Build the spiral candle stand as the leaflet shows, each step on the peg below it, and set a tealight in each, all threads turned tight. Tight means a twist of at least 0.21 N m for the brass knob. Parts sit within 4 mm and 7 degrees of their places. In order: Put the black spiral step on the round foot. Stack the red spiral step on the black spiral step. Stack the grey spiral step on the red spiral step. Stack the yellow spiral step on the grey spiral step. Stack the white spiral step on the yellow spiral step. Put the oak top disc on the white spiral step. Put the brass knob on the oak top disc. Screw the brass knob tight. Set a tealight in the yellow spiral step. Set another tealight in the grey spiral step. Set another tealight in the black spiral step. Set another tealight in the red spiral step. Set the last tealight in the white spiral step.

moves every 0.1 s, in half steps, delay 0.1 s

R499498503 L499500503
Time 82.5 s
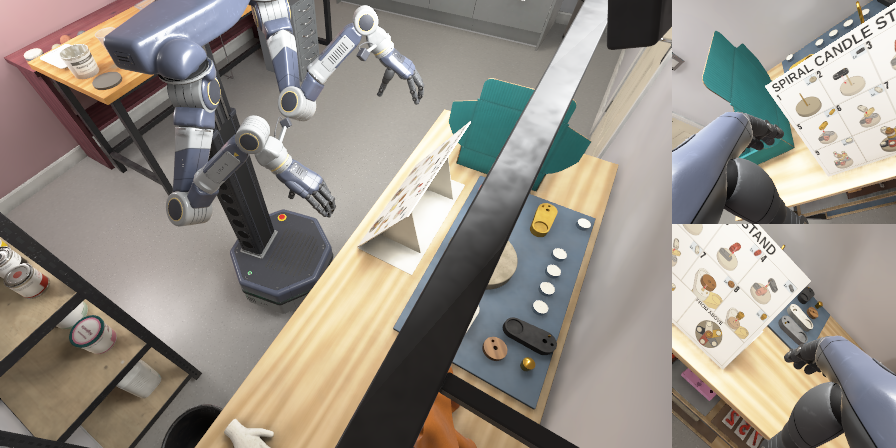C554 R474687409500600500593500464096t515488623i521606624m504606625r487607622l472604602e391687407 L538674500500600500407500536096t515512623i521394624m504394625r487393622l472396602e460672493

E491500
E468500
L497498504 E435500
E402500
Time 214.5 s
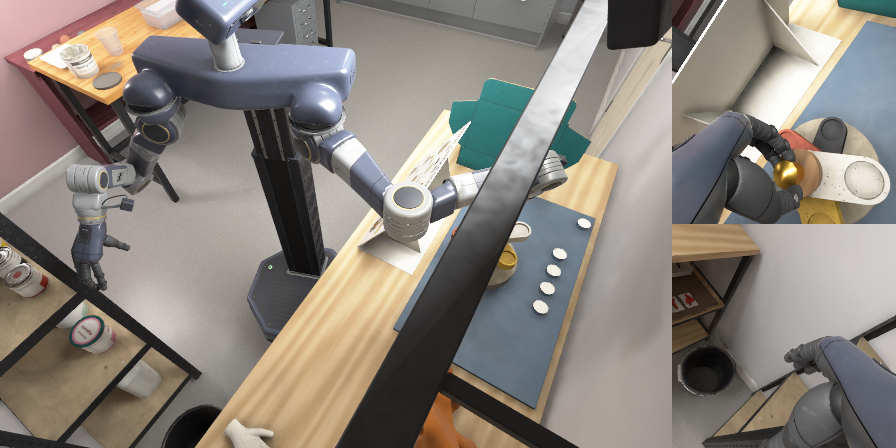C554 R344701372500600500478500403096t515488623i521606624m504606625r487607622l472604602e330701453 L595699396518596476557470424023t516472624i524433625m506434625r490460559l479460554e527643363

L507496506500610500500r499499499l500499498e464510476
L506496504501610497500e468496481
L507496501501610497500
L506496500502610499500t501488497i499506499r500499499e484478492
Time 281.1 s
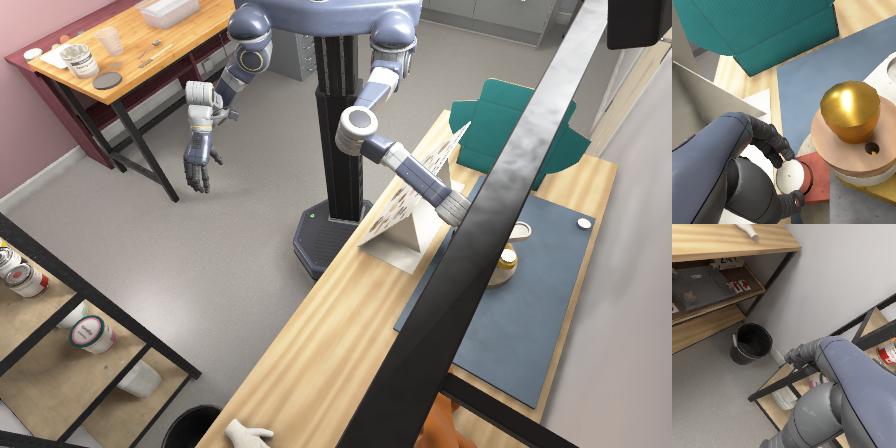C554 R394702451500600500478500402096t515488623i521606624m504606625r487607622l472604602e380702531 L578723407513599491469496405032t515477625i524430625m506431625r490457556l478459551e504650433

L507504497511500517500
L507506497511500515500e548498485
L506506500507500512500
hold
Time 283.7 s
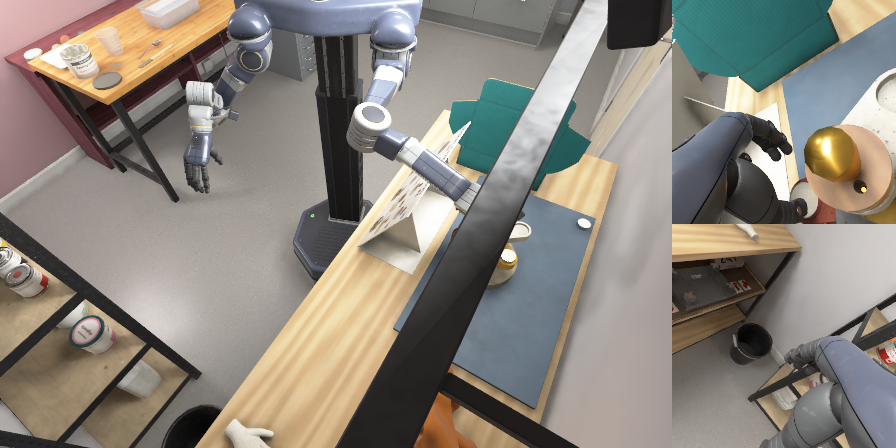C554 R394702450500600500478500402096t515488623i521606624m504606625r487607622l472604602e380702531 L583717410500600500465500406049t515485625i524422626m506421626r490459565l478461559e511645431

L586502588497536493500e500498500
L593502583497536493500e516494496
L598502576495538493500e539488490
L606502564495540493500e562480488
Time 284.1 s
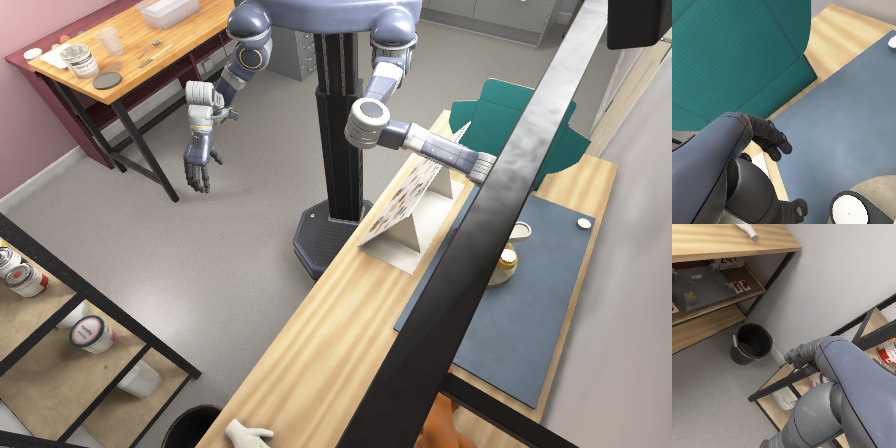C554 R394702451500600500478500402096t515488623i521606624m504606625r487607622l472604602e381701532 L603715430504600496440499420050t515486625i524421626m506420626r490460566l479461560e512643431

L612502551495540493500e586472488
L618504536495540493500e605468493
L622508519493542494500e625462505
L622516502493542494500e635464518
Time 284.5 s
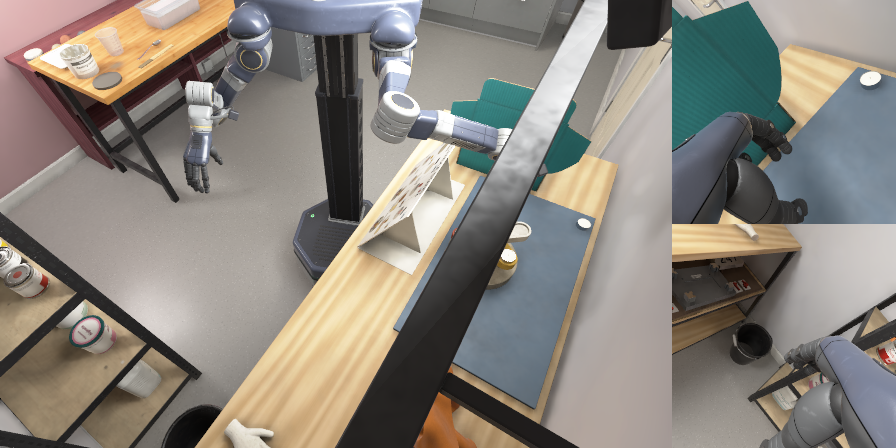C554 R394702451500600500478500402096t515488623i521606624m504606625r487607622l472604602e380702531 L627716441505599492419499442050t515486625i524421626m506420626r490460566l479461560e530636428

L619524485493538494500e633478529
L616530472492536497500e626496539
L614534462492534497500e618520544
L610536457492534497500e605550545
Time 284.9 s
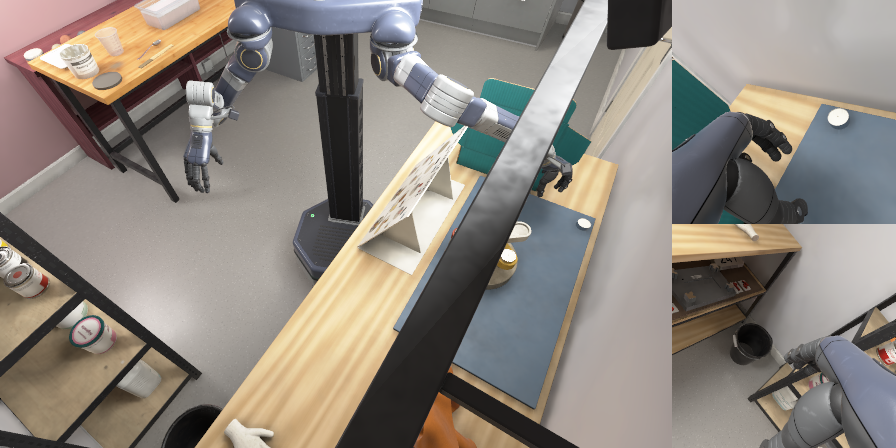C554 R394701451500600500478500402096t515488623i521606624m504606625r487607622l472604602e380702531 L653721438504599486405499468050t515486625i524421626m506420626r490460566l479461560e559631434

L605538455492532497500e587580544
L590536456492528497500
L569528463493522499500
L545516477496514500500
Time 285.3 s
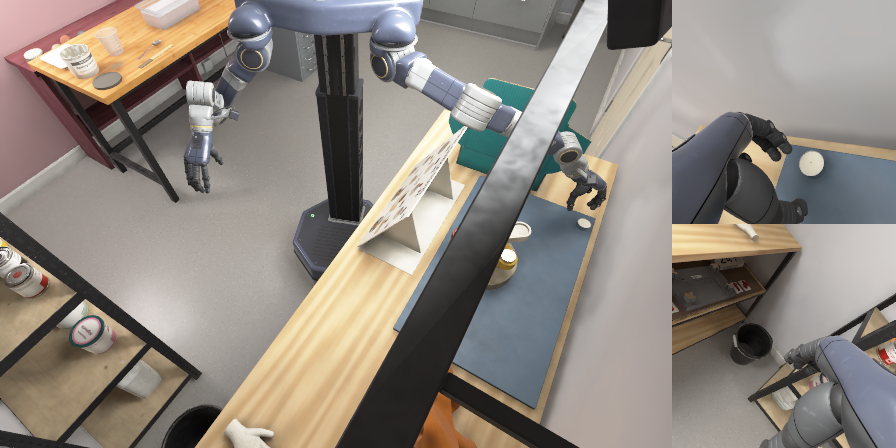C554 R395701450500600500478500402096t515488623i521606624m504606625r487607622l472604602e381702531 L676730428501598481400500492050t515486625i524421626m506420626r490460566l479461560e579646444

L518508491
L503500497
L497498499497500499500
hold
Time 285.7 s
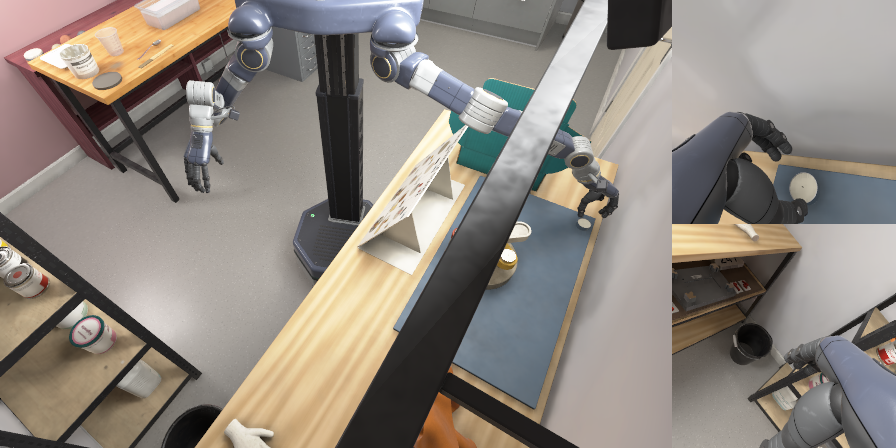C554 R394701451500600500478500402096t515488623i521606624m504606625r487607622l472604602e381702531 L682732425500598480400500498050t515486625i524421626m506420626r490460566l479461560e585652450

hold
hold
hold
L497496503
hold
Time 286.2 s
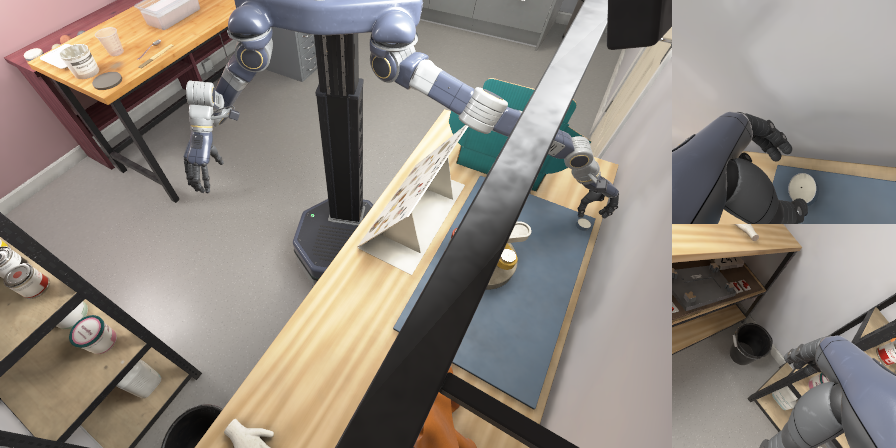C554 R395701450500600500478500402096t515488623i521606624m504606625r487607622l472604602e380701531 L682732425500598479400500498050t515486625i524421626m506420626r490460566l479461560e585652450

hold
hold
L497508503
L496518502
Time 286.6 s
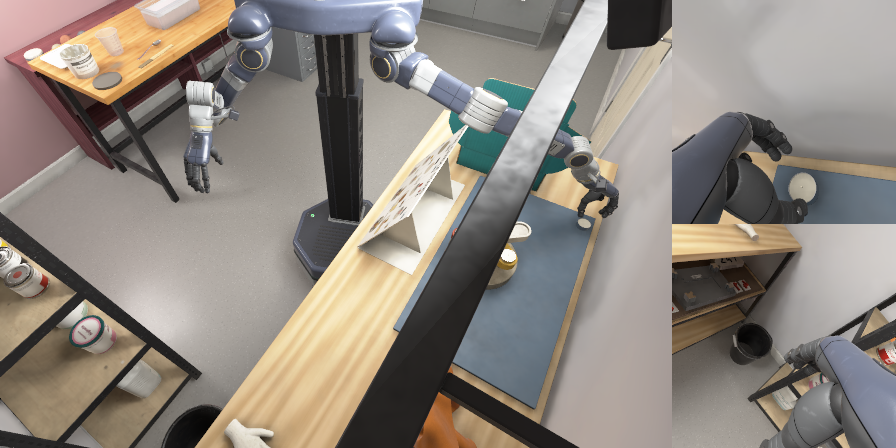C554 R394702450500600500478500402096t515488623i521606624m504606625r487607622l472604602e380701531 L681732425500598479400500498050t515486625i524421626m506420626r490460566l479461560e585652450

L498526501
L499530503
L500532504
L498528501
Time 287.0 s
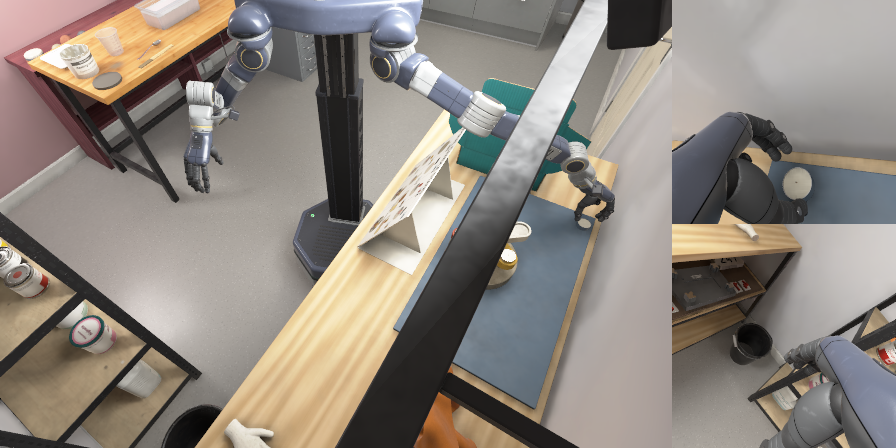C554 R394702450500600500478500402096t515488623i521606624m504606625r487607622l472604602e380702531 L681738425500598479400500498050t515486625i524421626m506420626r490460566l479461560e585656451

L498518501
L499510503
L499504503
hold
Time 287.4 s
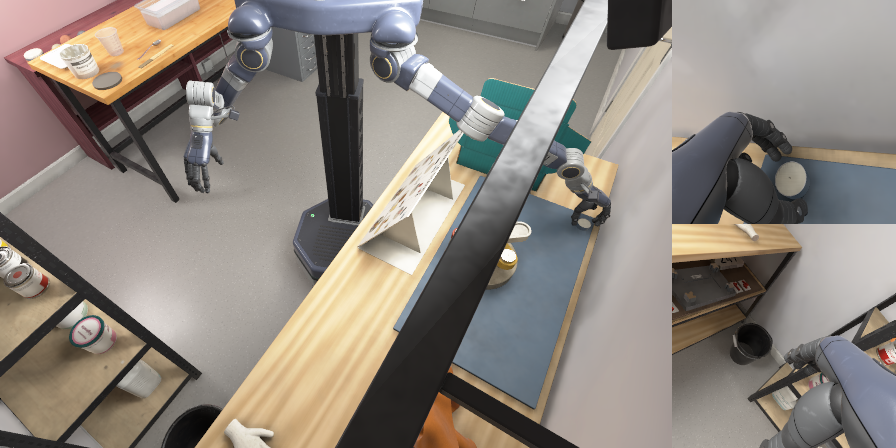C554 R394701450500600500478500402096t515488623i521606624m504606625r487607622l472604602e380701531 L681743425500598479400500498050t515486625i524421626m506420626r490460566l479461560e586661453

hold
Lt500495500i500504500m500505500
Li500505500
Lt500495500i500505500m500505500
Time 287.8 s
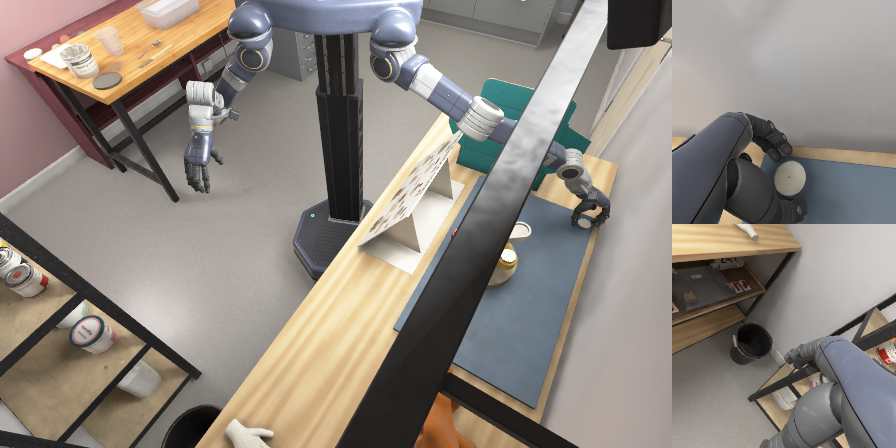C554 R394702450500600500478500402096t515488623i521606624m504606625r487607622l472604602e380702531 L681743425500598479400500498045t515483625i524423626m506423626r490460566l479461560e586661453

Lt500495500i500506500m500505500
Lt500495500i500506500m500505500
Lt500495500i500506500m500505500
Lt500499500i500506500m500506500
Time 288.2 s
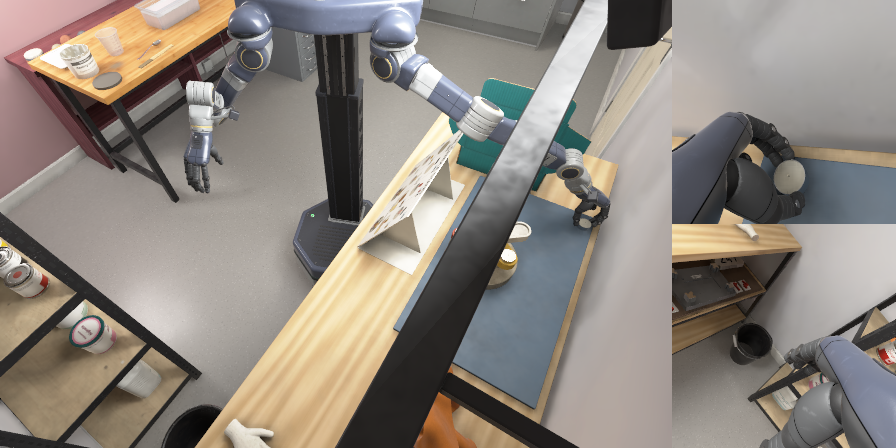C554 R394702450500600500478500402096t515488623i521606624m504606625r487607622l472604602e380702531 L681743425500598479400500498035t515478625i524429626m506429626r490460566l479461560e586661453

Lt500496499i500502499m500502499
Lt501491498i499503499m500502499r500500498l500500498
Lt501488497m500502498r500500497
Lt501489498i499505499m500504499r500500497l501500497
Lr500500497
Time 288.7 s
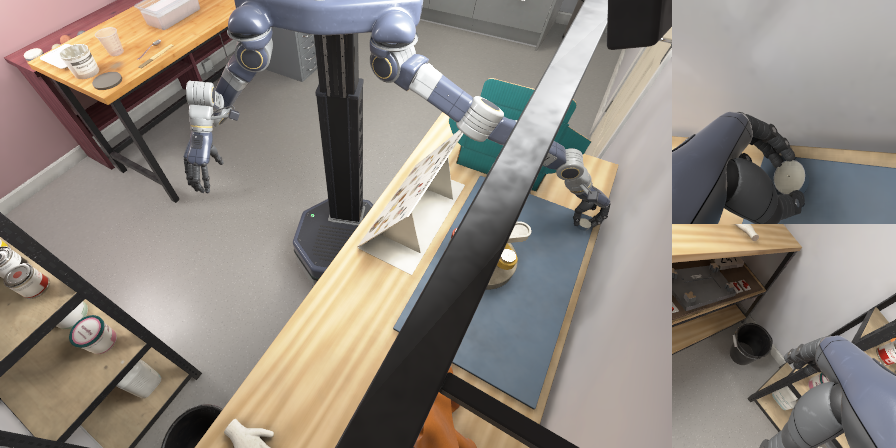C554 R394702450500600500478500402096t515488623i521606624m504606625r487607622l472604602e380702531 L681743425500598479400500498032t515477624i524431626m506430625r490460564l479460558e586661453

Lt500491499m500505499r500500497l501500498
Lr500500497l500500498
hold
L499496503r500500497l500500498
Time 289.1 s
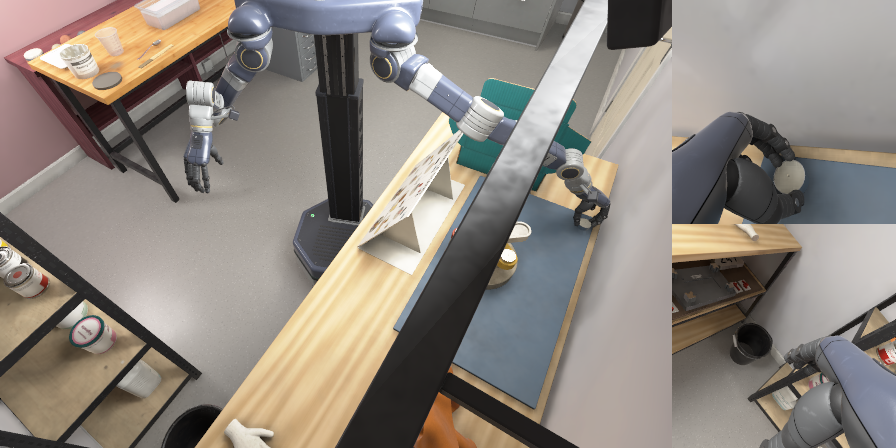C554 R394702450500600500478500402096t515488623i521606624m504606625r487607622l472604602e380701531 L681743425500598479400500498032t515477625i524431626m506430626r490460561l479460556e586661453

L499480503
L496458502r500499498l500499498e496458484
L486432493500496500500
L471418482501488502500
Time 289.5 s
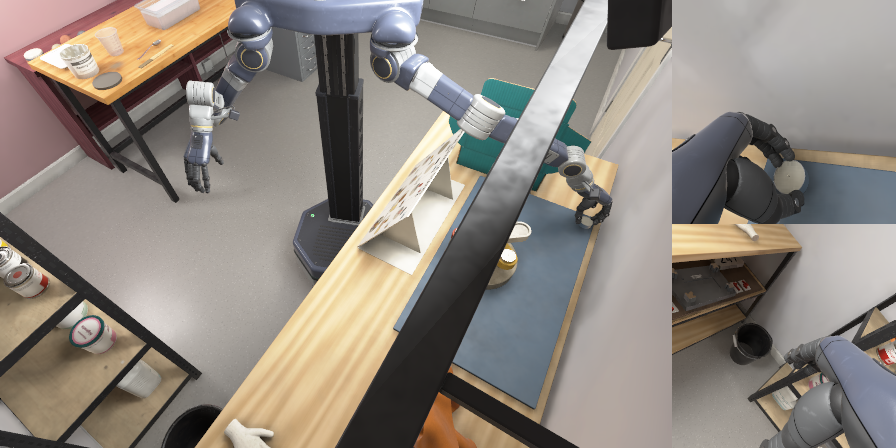C554 R395701450500600500478500402096t515488623i521606624m504606625r487607622l472604602e380702531 L681739425500598479400500498032t515477625i524431626m506430626r491460558l479460553e585657451

L448420463504478505500r499499499l500499499
L427430450505470507500
L415438446505466507500e412482443
L408442449505464507500r500499499l500499499e414484453
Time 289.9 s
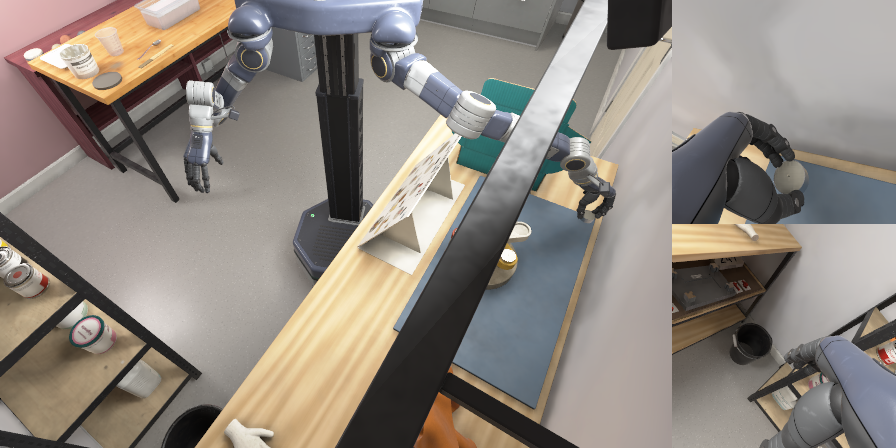C554 R394701451500600500478500402096t515488623i521606624m504606625r487607622l472604602e380702531 L673725419501598480401498486031t515477625i524431626m506430626r490459557l478459552e572648439

L401444454503464507500e413486462
L397448460503466507500e414486470
L395450465503468507500e424482477
L392452469504468509500
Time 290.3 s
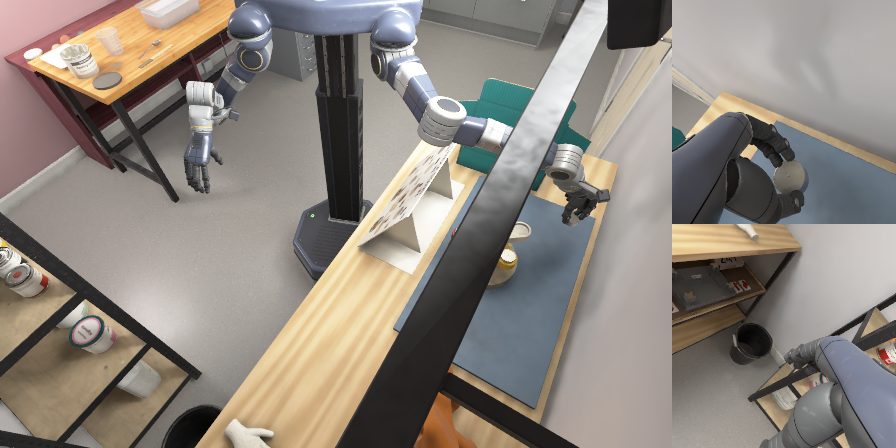C554 R394702450500600500478500402096t515488623i521606624m504606625r487607622l472604602e380702531 L650711407500599483410493458031t515477625i524431626m506430626r490458556l478458551e552643431

L391452471503468507500
L392456475501470508500e432484493
L401468480501474508500e445484497
L418484484500478506500e457488500
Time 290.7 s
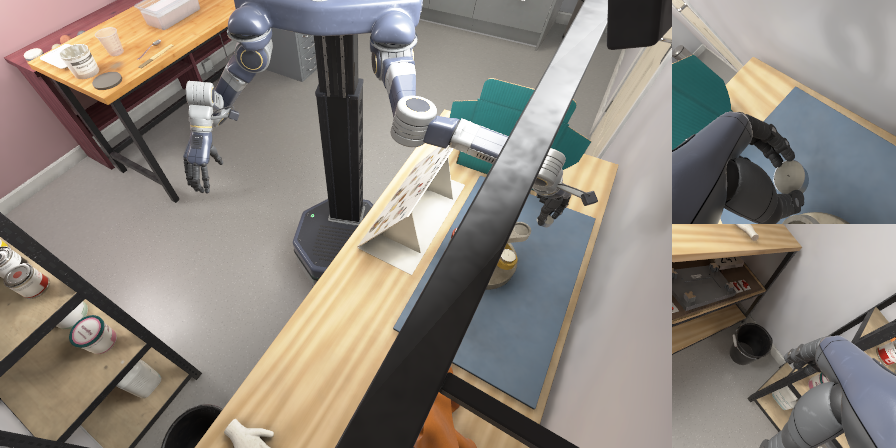C554 R394702450500600500478500402096t515488623i521606624m504606625r487607622l472604602e381701531 L629702401499599484421490440031t515477625i524431626m506430626r490458556l478458551e536640428

L449502491502486504500
L477512497501494502500
hold
L502504504
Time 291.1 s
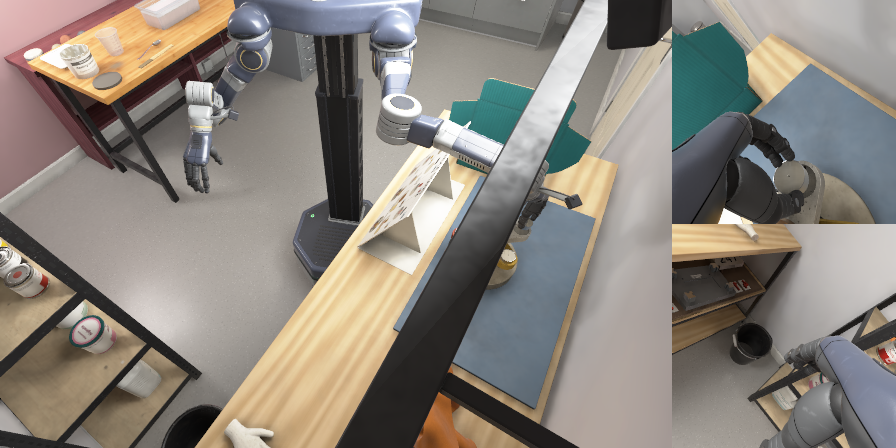C554 R394702450500600500478500402096t515488623i521606624m504606625r487607622l472604602e380702531 L614701398498599485430488430031t515477625i524431626m506430626r490458556l478458551e529639428

hold
L499500503
hold
L500508500500498500500
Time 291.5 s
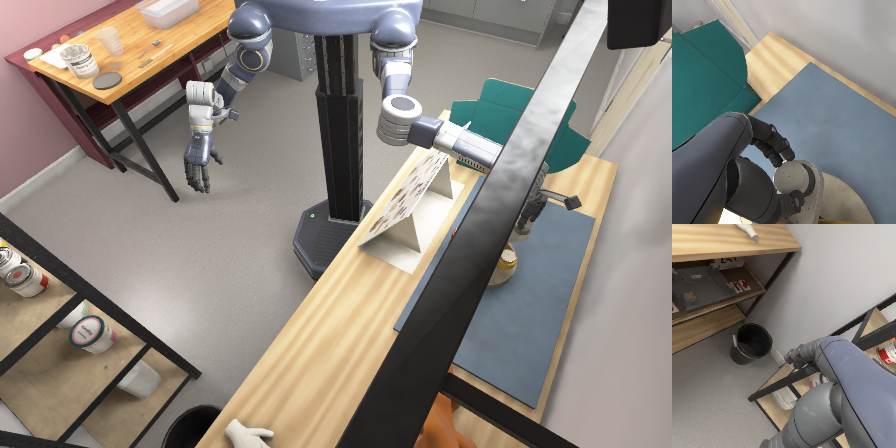C554 R394702451500600500478500402096t515488623i521606624m504606625r487607622l472604602e380702531 L614701398498599485430487430031t515477625i524431626m506430626r490458556l478458551e529639428

L500516500
L501514502
L501510502
L503504501500500500500
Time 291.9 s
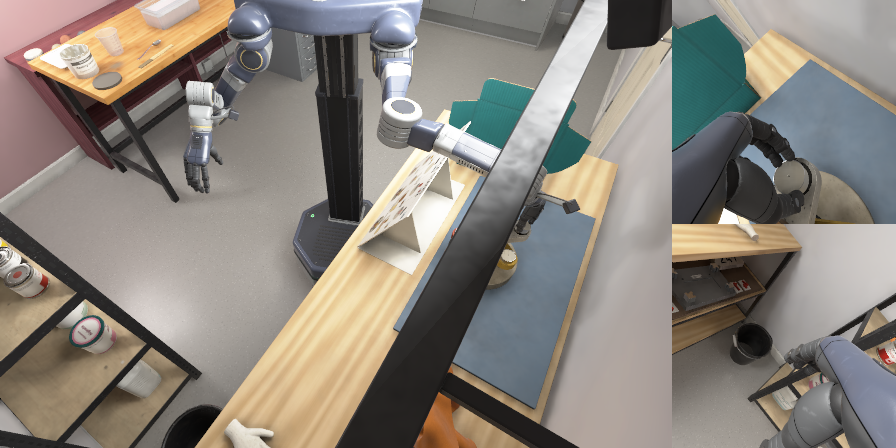C554 R394702450500600500478500402096t515488623i521606624m504606625r487607622l472604602e380702531 L614704397498599485431488429031t515477625i524431626m506430626r490458556l478458551e529641428

L503500503
L502500504501500497500
L499502503501500491500
L496504502501500482500
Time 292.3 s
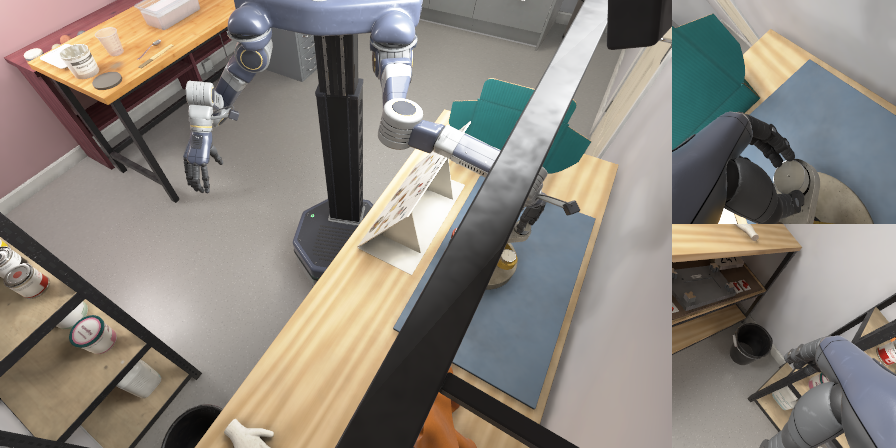C554 R394702450500600500478500402096t515488623i521606624m504606625r487607622l472604602e380702531 L614705397499599485431488429031t515477625i524431626m506430626r490458556l478458551e530642428

L494504502500500478500
L493502503501500482500e468516502
L493500503501500487500
hold
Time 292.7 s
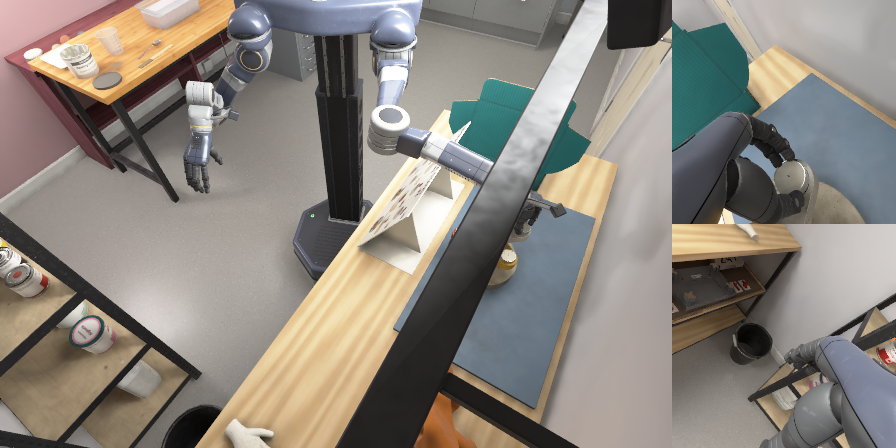C554 R394702450500600500478500402096t515488623i521606624m504606625r487607622l472604602e380702531 L614706397511598486430497429031t515477625i524431625m506430626r490458556l478458551e523646428

hold
hold
hold
L499500503t501492498i500504499m500506498r500499500
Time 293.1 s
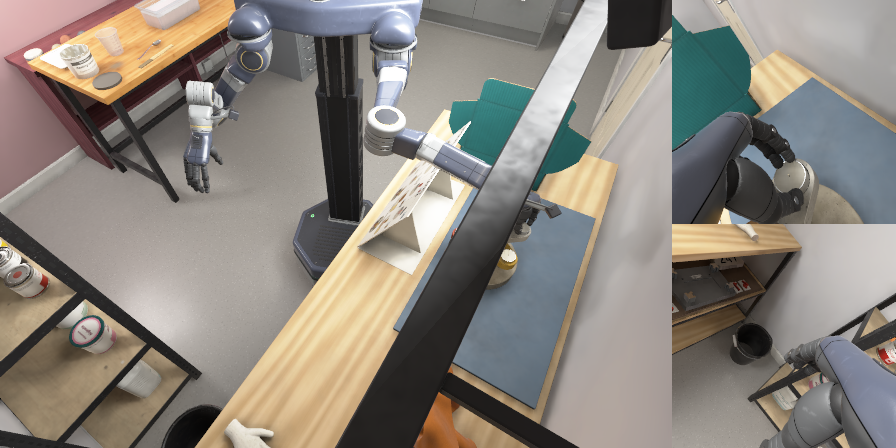C554 R394702450500600500478500402096t515488623i521606624m504606625r487607622l472604602e380702531 L613706397515598486430500429027t515474624i523433625m506431625r490458556l478458551e521647429

L501502502
hold
L501502502
hold
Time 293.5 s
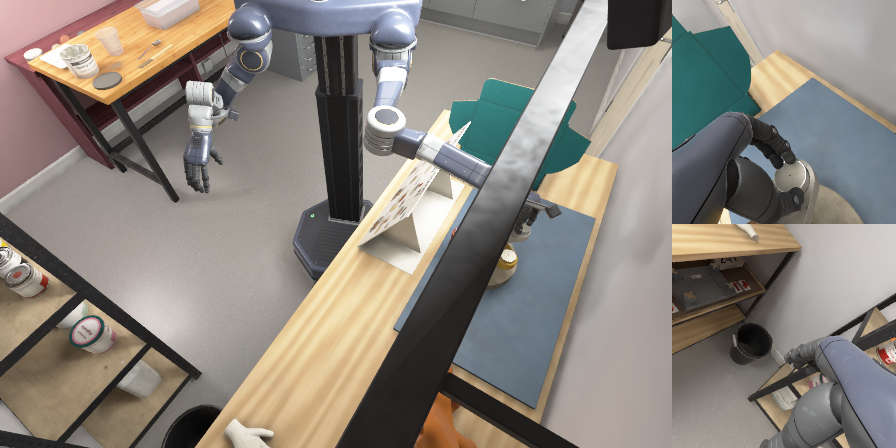C554 R394702451500600500478500402096t515488623i521606624m504606625r487607622l472604602e380702531 L613706397515598486430500429027t516475624i524435624m506431625r490457556l478458551e521647429

hold
Lt500495499i500501500m500504499
Lt500499500i499500500m500501500
Lt500501500i500498500m500499500
Lt500502500i500497500m500498500
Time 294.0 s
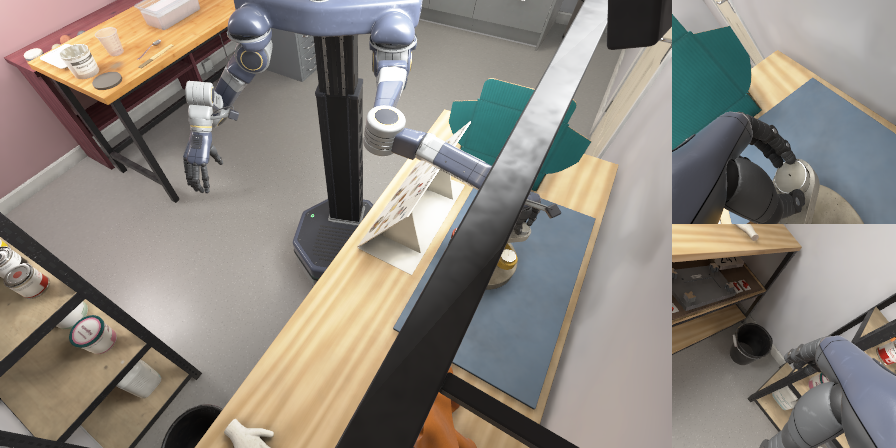C554 R394702451500600500478500402096t515488623i521606624m504606625r487607622l472604602e380702531 L613706397515598486430501429029t516477625i524435624m506430626r490457556l478458551e521647429

Lt500503500i500495501m500496500
Lt500505500i500491501m500495500r500501502l500501501
Li500490501r500500504l500502505
Li500491501r500501504l500501503
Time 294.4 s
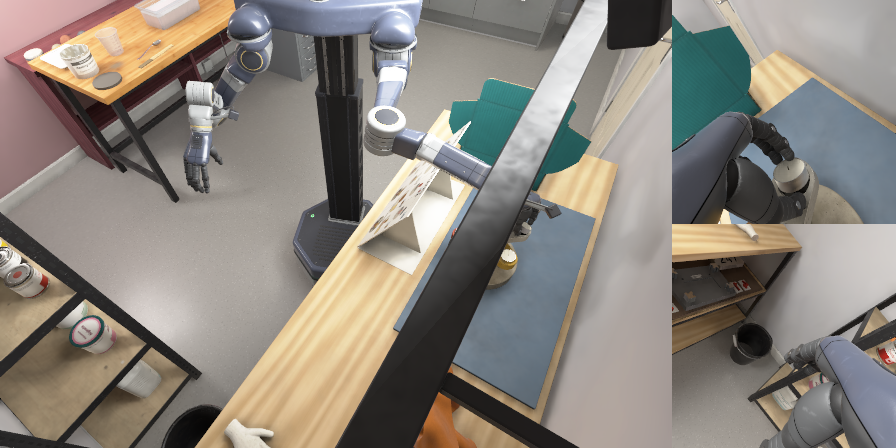C554 R394702450500600500478500402096t515488623i521606624m504606625r487607622l472604602e380702531 L613706397515598486430500429037t516480625i524430625m506425626r490457557l478458551e521647429

Lt499500500i500496500l501502505
Li500501500r500503504l500500503
L500490504t500502500i500500499m500498500r500501505l501501504
L500476506t500502500i500499500r500501505
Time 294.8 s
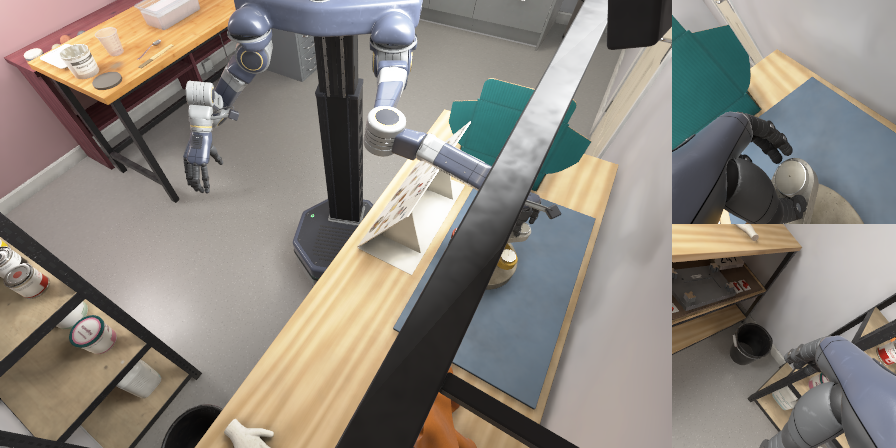C554 R394702450500600500478500402096t515488623i521606624m504606625r487607622l472604602e380702531 L613706397515598486430500429044t515482625i524423625m506424626r490459561l479460557e521647429

L501456519500506500500t500508500i500493500m500493499r500500502
L504436542503514503500t500515500i500485501m500485500r500500501e476456505
L503428570506522504500t500522500i500479500m500479500e469442508
L498434594508530508500t500522499i500479499m500478500e461430516
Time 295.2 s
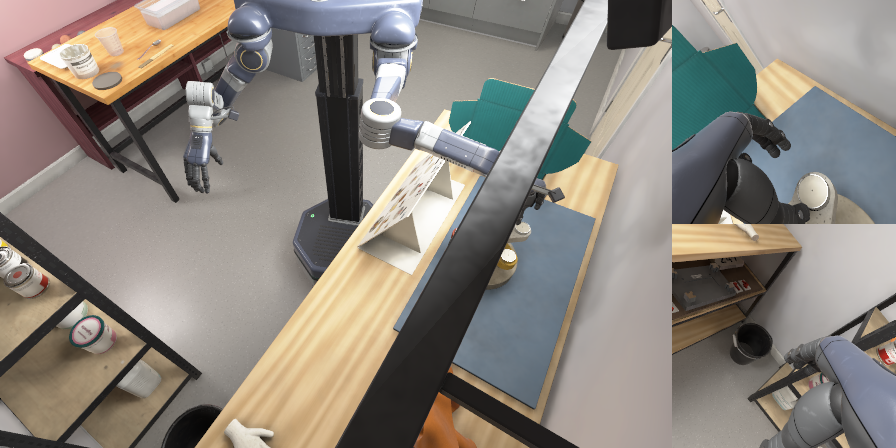C554 R394701450500600500478500402096t515488623i521606624m504606625r487607622l472604602e380702531 L614695404512598486425500434068t515494625i524411626m506411626r490460566l479461559e518641429

L482450603510536509500e454424525
L457466600514540507500e439428536
L431476589515542505500e423448545
L410476571513542505500e408476551
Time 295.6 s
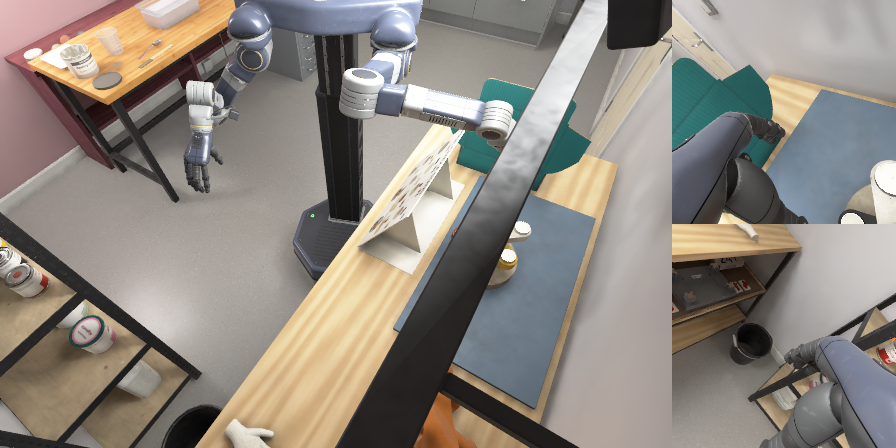C554 R394702451500600500478500402096t515488623i521606624m504606625r487607622l472604602e380702531 L609686423504599491411500454096t515511623i524395624m506394626r490460566l479461559e507625435

L411478552512536504500e413498551
L428480534510526503500e428502547
L456486520507514501500e456508529
L484496509503506503500e482508509
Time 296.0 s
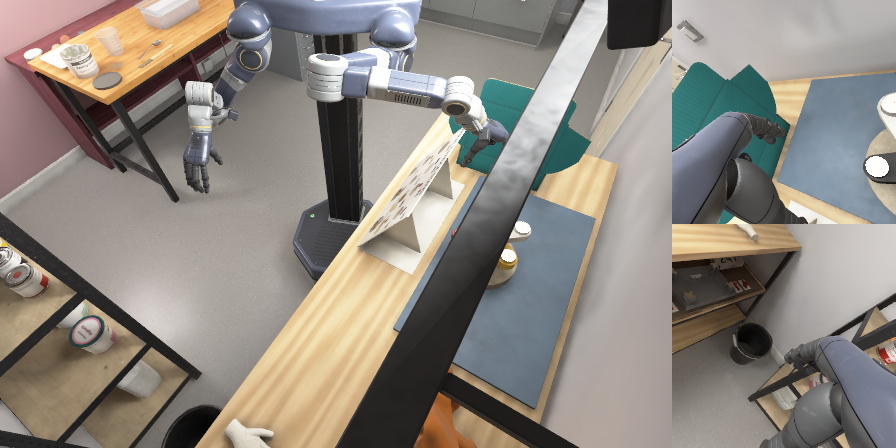C554 R394702451500600500478500402096t515488623i521606624m504606625r487607622l472604602e380702531 L589681435500600499402500481096t515512623i524394624m506394626r490460566l479461559e489621446

Le497506499
hold
hold
hold
